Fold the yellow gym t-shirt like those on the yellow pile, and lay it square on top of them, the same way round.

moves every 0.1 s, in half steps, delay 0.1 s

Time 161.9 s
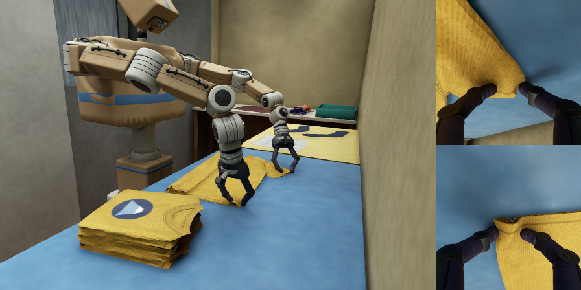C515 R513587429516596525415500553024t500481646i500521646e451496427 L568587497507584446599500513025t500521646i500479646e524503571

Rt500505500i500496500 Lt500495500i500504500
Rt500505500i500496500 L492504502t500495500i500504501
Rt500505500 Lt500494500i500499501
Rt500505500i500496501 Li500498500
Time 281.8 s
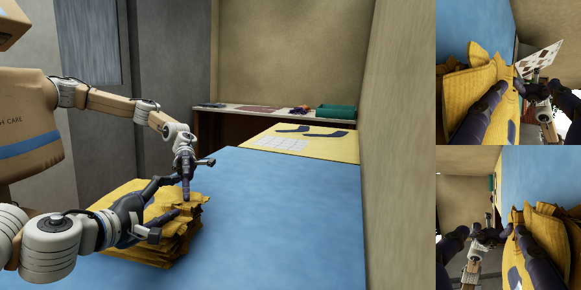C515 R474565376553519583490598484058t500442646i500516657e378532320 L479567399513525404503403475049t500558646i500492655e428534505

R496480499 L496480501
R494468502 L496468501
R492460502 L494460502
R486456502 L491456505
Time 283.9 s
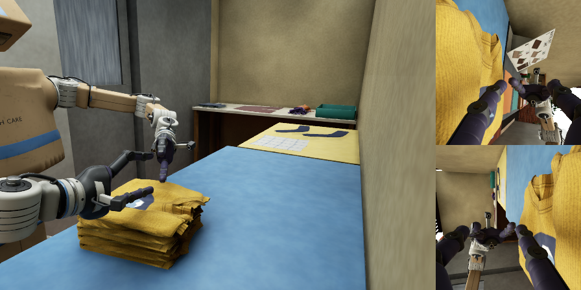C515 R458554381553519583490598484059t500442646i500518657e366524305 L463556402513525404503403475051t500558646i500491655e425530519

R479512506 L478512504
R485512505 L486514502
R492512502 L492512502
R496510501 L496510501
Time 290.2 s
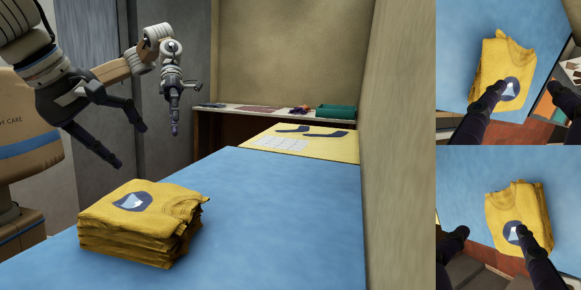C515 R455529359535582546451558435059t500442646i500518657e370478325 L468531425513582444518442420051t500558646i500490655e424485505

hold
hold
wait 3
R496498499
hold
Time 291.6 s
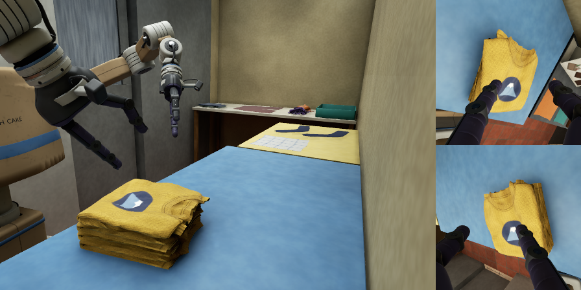C515 R455530359535582546451558435059t500442646i500518657e370478325 L469531425513582444518443420077t500564647i500471657e424485504

Li500464490
Lt500503500
Lt500501500i500490496
hold
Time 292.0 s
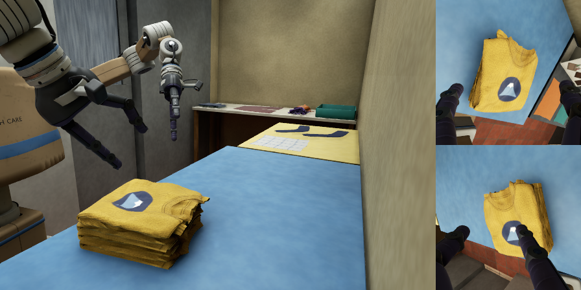C515 R455530359535582546451558435059t500442646i500518657e370478325 L469531425513582444518443420126t500574646i500429648e424485504

Ri500501500
Rt500496501i500512501
Rt500492501i500532498
Rt500487501i500547493
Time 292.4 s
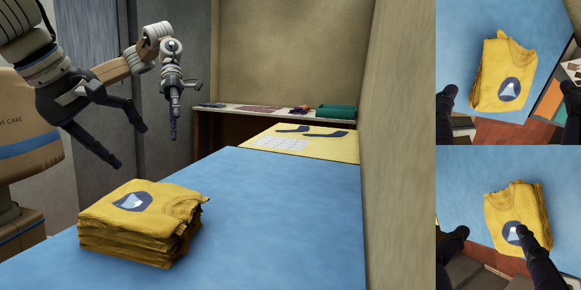C515 R455530359535582546451558435067t500440647i500523658e370478325 L469531425513582444518443420126t500575646i500426647e424485504

Rt500489500i500546489
Rt500492499
Rt500495499
hold
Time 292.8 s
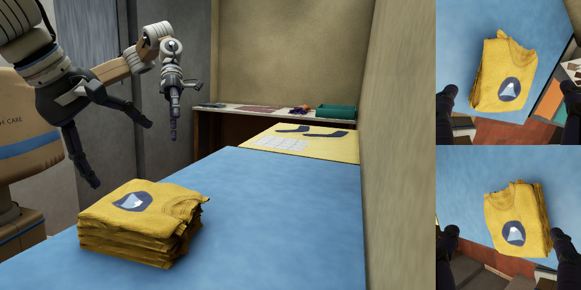C515 R455530359535582546451558435126t500427647i500570649e370478325 L469531425513582444518443420126t500575646i500426647e424485504

Rt500499500
R494498500 L494498502
R489496499500502500500t500501500 L491496505498498499500
R482494495501504498500 L484494511495496497500
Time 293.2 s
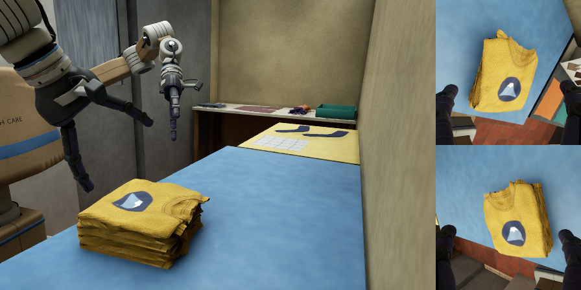C515 R454530359535582546451558435126t500425646i500574647e370477324 L468531425513582444518443420126t500575646i500426647e424485505

R472492492505508494500 L478490519493494498500
R462490486507510494500 L472488525493492496500
R454488485508510493500 L465484529490490495500
R447486482510512491500 L460482533488488495500
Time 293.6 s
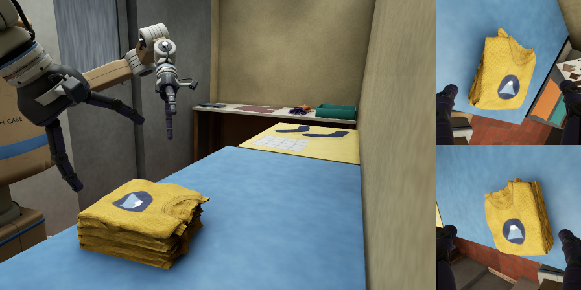C515 R449528357541579546449562440126t500426646i500574647e361479313 L464530429518579441520438424126t500575646i500426647e422488516

R444486481510514491500 L458482535486488496500
R444484481510514491500 L458484535488488495500
R447486482510512491500 L461484537488486495500
R449486482508512491500 L462484534488488495500
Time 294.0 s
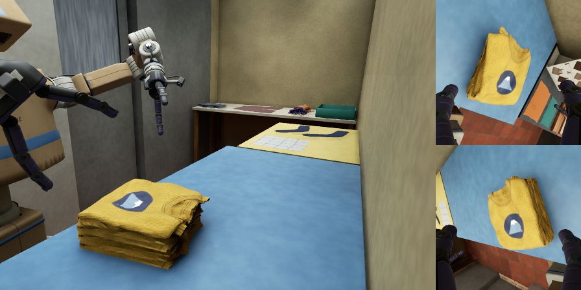C515 R438525353551572547448569450126t500425646i500574647e348483300 L456526436527572436525431432126t500575646i500426647e417492530

R456488484508510491500 L465484529489490497500
R463490488507508494500 L471488523491492498500
R472492492505506496500 L480490518493494498500
R482494495503504497500 L487494512498496499500
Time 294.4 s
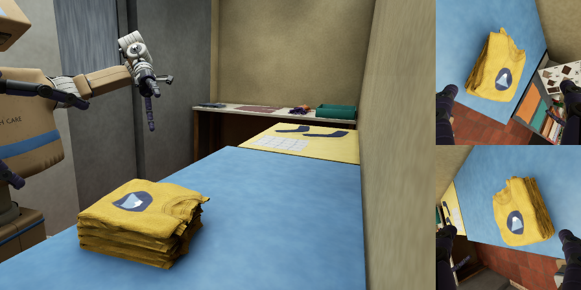C515 R430523350559567546449575457126t500425646i500574647e338487295 L450524442534566433528425440126t500575646i500426647e412495538

hold
L496498501500500500500
hold
hold
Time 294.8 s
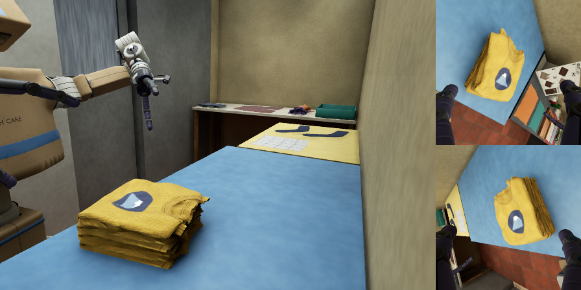C515 R429523350560566546449576458126t500425646i500574647e337488294 L449523443535566433528424441126t500575646i500426647e412495539

hold
hold
hold
hold
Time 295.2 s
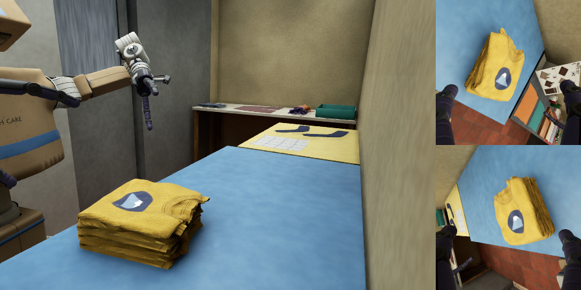C515 R429523350560566546449575458126t500425646i500574647e337488294 L449523443534566433528424441126t500575646i500426647e412495539

hold
hold
hold
hold
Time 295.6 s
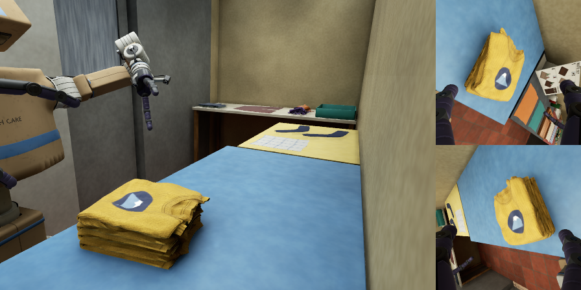C515 R429523350560566546449575458126t500425646i500574647e337488294 L449523443534566433528424441126t500575646i500426647e412495539

done
